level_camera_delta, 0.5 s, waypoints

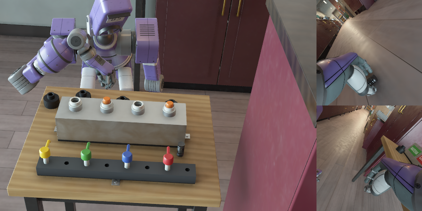R -159 1020 1388, 1 100 0, 95 -1 -32, 5, tips 15 37 124, 24 57 125, 6 57 125, -10 40 66. L 151 1767 1697, 2 99 14, -99 0 14, 39, tips 15 -20 124, 23 -74 126, 6 -74 125, -10 -40 66. Base. Camera 1789, 3 63 78, 100 -5 0

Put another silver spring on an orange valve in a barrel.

R500500500t500500500i500500500m500500500r500500500 L500506500500500500501t500501500i501500500m500500500r500500500
